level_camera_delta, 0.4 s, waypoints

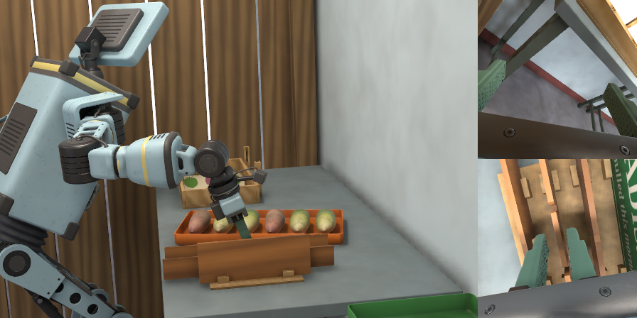R -3 521 1544, 34 94 5, 13 1 -99, 22. L -536 590 2450, 96 27 -10, 7 -56 -83, 110. Base. Camera 585, -1 21 98, 100 5 0

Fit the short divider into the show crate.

R499520500 L500500500 B500500500
